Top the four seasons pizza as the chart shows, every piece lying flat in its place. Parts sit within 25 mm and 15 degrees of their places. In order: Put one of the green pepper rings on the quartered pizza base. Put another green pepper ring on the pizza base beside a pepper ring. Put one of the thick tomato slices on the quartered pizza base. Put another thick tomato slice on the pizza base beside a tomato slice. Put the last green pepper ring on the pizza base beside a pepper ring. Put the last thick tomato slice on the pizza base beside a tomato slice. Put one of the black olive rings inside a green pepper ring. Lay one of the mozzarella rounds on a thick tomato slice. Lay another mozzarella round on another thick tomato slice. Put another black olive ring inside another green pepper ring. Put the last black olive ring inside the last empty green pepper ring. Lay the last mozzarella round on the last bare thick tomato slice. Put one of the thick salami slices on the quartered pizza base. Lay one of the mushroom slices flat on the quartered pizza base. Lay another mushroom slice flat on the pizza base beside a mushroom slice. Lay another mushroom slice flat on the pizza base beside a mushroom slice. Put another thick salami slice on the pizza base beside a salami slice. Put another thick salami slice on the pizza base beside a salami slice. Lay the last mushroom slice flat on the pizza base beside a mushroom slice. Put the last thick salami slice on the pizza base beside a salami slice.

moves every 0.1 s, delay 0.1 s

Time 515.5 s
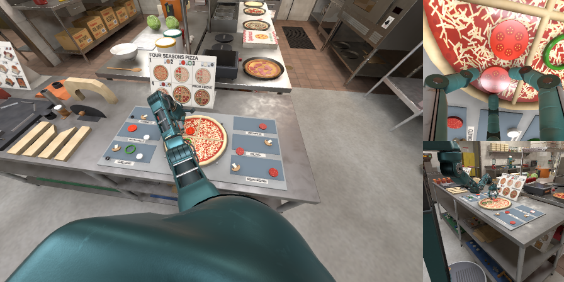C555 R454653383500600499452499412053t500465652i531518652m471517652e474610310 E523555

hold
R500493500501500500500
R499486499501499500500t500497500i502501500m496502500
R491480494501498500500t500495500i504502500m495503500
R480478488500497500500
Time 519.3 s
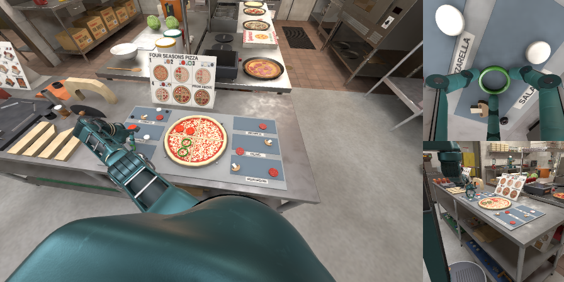C555 R393655350500600500477500403053t500467652i531518652m470517652e442596293 E523555

Rt500499500i501501501m503498501
Rt500499500m504498500
Rt500504499i497498499m503498499
Rt500507498i494496498m505497498
R501499500
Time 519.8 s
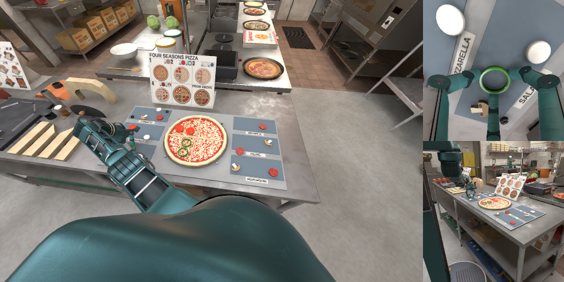C555 R393655350500600500477500403050t500469653i531518652m473516652e442596293 E523555

R501493500m505497498
R501485500i494497499
R500481499
R500483499
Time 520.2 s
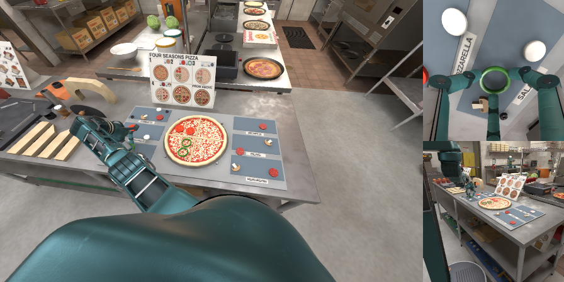C555 R393652350500600500477500403048t500470652i530518652m473516652e442597293 E523555

R500487500
R500493500
hold
hold
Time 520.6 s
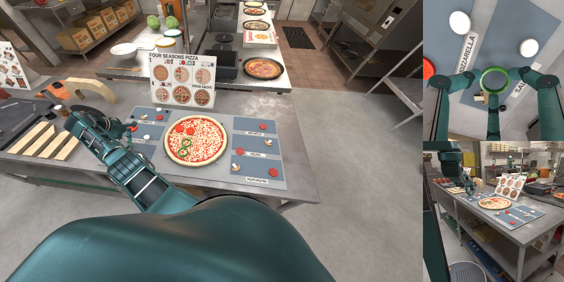C555 R393647350500600500477500403048t500470652i530517652m473516652e442596293 E523555

R506496501500502500500
R514491503500504500500
R528489505500507500500
R540490507500511500500t500504499i493498498m505498499
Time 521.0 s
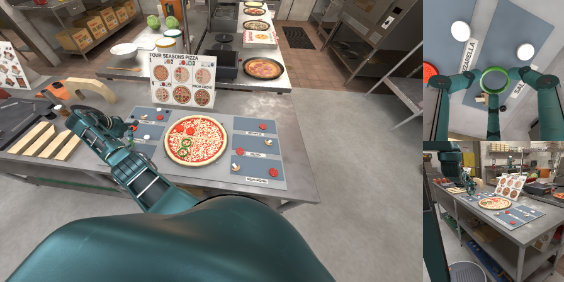C555 R397645351500600500473500404048t500470652i530517652m473516652e443598293 E523555

R550493509499515499500i493498498m505498499
R555495510499518499500i493498498m505498499
R556497510500519499500i494498498m506498498
R556499511500520499500i494498498m506498498
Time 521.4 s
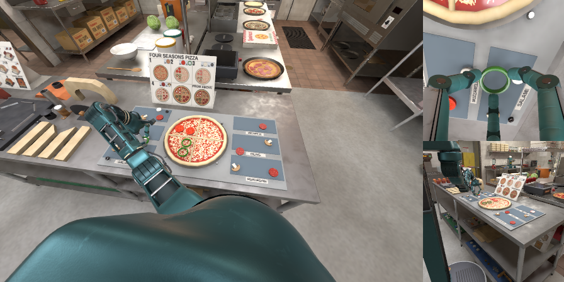C555 R418642354500600500452500412048t500470652i530517652m473516652e452608296 E523555

R556501511500520500500i494498499m506498499
R555504510500519500500i494498499m505498499
R551508509499517499500i494498499m505498499
R542511508499515499500i493498498m506498498
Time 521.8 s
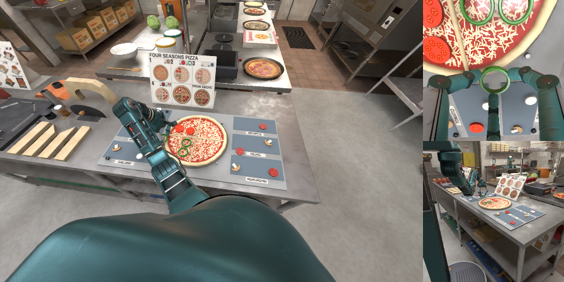C555 R438642358499600501432500426048t500469652i530517652m473516652e463615299 E523555

R528517505500510499500i493498498m506498498
R515522502500505499500i493498498m506498498
R506519501i493499498m506498498
R502514501500501500500t500503499i495499499m504499499
